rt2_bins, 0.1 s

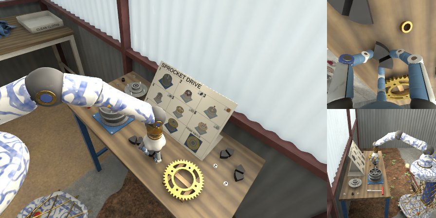R 479 -428 24, 1 -1 -100, 33 -94 1, 42, tips 0 -29 146, 25 15 146, -25 14 146. Base. Camera 95 -612 756, 64 27 -72, 45 -89 7

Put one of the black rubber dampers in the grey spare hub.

0 128 128 135 128 128 128 206 128 128 128 128 128 128 128 128 128 128 128 128
